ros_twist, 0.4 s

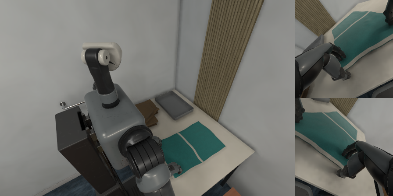R 277 -125 19, 8 0 -100, 100 -2 8, 51, tips 16 13 124, 27 80 125, 6 80 125, -16 80 121. L 283 89 19, 7 -2 -100, -100 3 -7, 51, tips 16 -13 124, 27 -80 124, 6 -81 124, -16 -80 121. Base. Camera -6 -427 1034, 34 68 -64, 86 -50 -8

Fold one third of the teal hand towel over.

right_twist: {linear: {x: 0.013, y: 0.000, z: -0.001}, angular: {x: 0.01, y: -0.03, z: 0.01}}
right_gripper: {position: 0.029}
right_thumb: {thumb_x: 0.000, thumb_y: 0.005, thumb_z: -0.002}
right_index: {index_x: -0.001, index_y: -0.015, index_z: 0.000}
right_middle: {middle_x: 0.000, middle_y: -0.016, middle_z: 0.000}
right_ring: {ring_x: 0.001, ring_y: -0.015, ring_z: 0.000}
left_twist: {linear: {x: 0.014, y: 0.000, z: 0.001}, angular: {x: -0.01, y: -0.03, z: -0.01}}
left_gripper: {position: 0.031}
left_thumb: {thumb_x: 0.000, thumb_y: -0.007, thumb_z: 0.000}
left_index: {index_x: -0.001, index_y: 0.013, index_z: 0.000}
left_middle: {middle_x: 0.000, middle_y: 0.015, middle_z: 0.000}
left_ring: {ring_x: 0.001, ring_y: 0.015, ring_z: 0.000}
cmd_vel: {linear: {x: 0.000, y: 0.000}, angular: {z: 0.000}}
